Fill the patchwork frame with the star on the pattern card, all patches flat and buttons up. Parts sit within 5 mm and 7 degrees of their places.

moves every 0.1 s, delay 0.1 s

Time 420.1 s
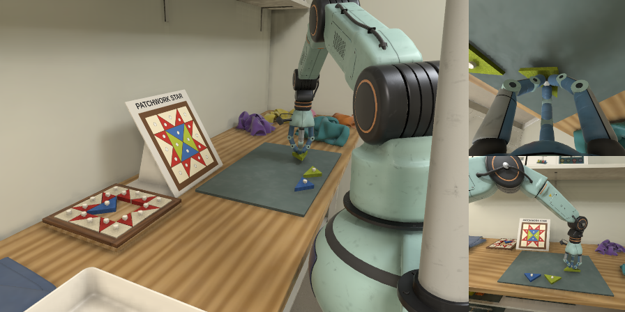C519 R563590536500600500519500598008t500488646i509506646m489507647e558485460

R467487477500490500500
R460492467500487500500
R457496459499486500500
R458498454499485500500
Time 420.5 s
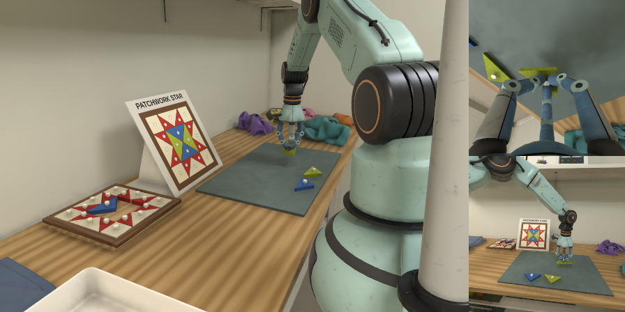C519 R550585527500600500505500600008t500488646i510505646m489507647e551474454

R460499452499484500500
R462500450499484501500
R464500449499485501500
R465500449499485500500
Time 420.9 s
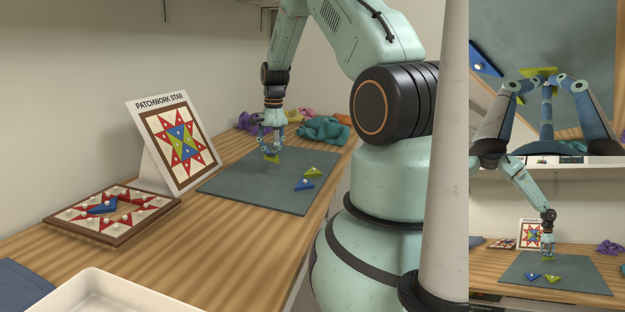C519 R532584506501600500482500598008t500488646i510505646m489507647e541463443

R465500449499485500500
R465500448499485500500
R465499449499485501500
R464499450499484501500
